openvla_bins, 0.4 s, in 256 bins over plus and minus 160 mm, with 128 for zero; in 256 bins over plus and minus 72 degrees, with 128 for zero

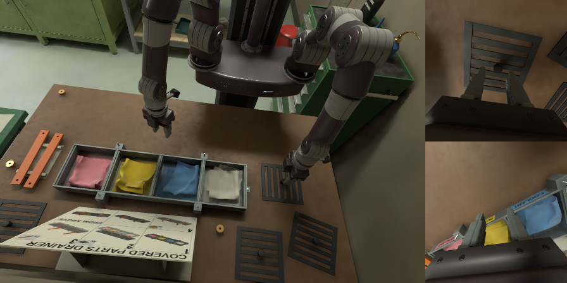R -190 -40 806, -8 53 85, 90 40 -16, 42. L 288 133 826, -8 53 85, -9 84 -53, 42. Base. Camera 812, 8 -53 -85

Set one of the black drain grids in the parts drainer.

128 128 128 128 128 128 115 127 138 143 127 128 128 106 128 128 128
